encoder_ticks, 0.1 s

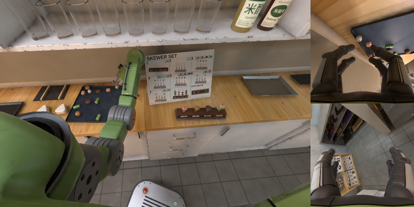R joints 47 -20 59 80 87 126 -10, 215 -615 101, -44 -61 -66, -1 74 -67, 126, tips 18 -74 147, 18 74 147, -18 74 147, -18 -74 147. L joints 11 26 35 52 98 127 111, 610 454 105, 2 61 -79, -100 2 -1, 36, tips 18 26 147, 18 -26 146, -18 -26 147, -18 26 147. Torso joints 678. Base. Head 19 52. Camera 104 25 667, 58 20 -79, 33 -94 0
2588,1819,2722,2962,3034,3485,1930,126,18,-74,147,18,74,147,-18,74,147,-18,-74,147,2176,2348,2450,2644,3161,3490,3315,36,18,26,147,18,-26,146,-18,-26,147,-18,26,147,678,0,0,2048,2270,2643

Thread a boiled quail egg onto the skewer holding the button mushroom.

2588,1819,2722,2963,3035,3485,1930,126,18,-74,147,18,74,147,-18,74,147,-18,-74,147,2225,2472,2338,2561,3229,3416,3403,35,18,26,147,18,-25,147,-18,-25,147,-18,25,147,678,0,0,2048,2271,2642
